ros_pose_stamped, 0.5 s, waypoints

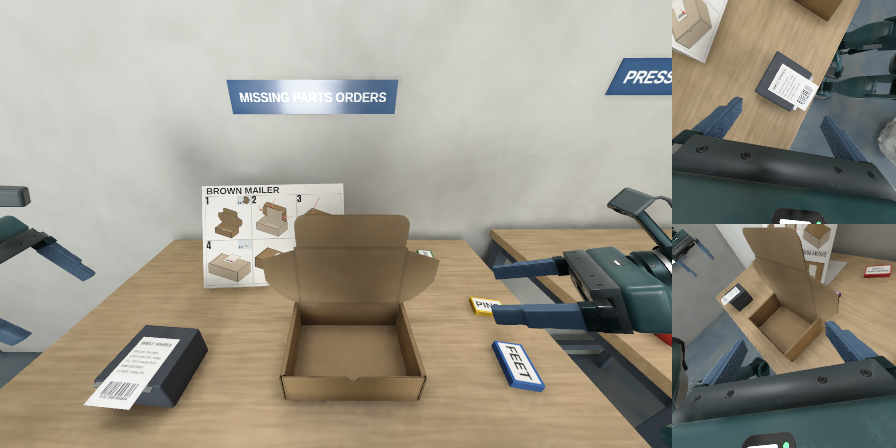R 282 -299 260, 58 63 -51, 65 -74 -17, 110. L 448 330 230, -2 -41 -91, -100 1 2, 110. Base. Camera 118 -22 489, 85 -21 -49, -24 -97 0
right_pose: {position: {x: 0.2824, y: -0.2993, z: 0.2603}, orientation: {x: -0.828, y: -0.267, z: -0.429, w: 0.244}}
right_gripper: {position: 0.1100}
left_pose: {position: {x: 0.4482, y: 0.3300, z: 0.2299}, orientation: {x: 0.690, y: -0.692, z: 0.143, w: 0.156}}
left_gripper: {position: 0.1100}
base: {forward: 0.0000, left: 0.0000, turn_left: 0.000}

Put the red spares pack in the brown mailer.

right_pose: {position: {x: 0.2816, y: -0.2986, z: 0.2609}, orientation: {x: -0.827, y: -0.268, z: -0.430, w: 0.243}}
left_pose: {position: {x: 0.4476, y: 0.3307, z: 0.2300}, orientation: {x: 0.690, y: -0.692, z: 0.144, w: 0.156}}
base: {forward: 0.0361, left: -0.0238, turn_left: 0.031}
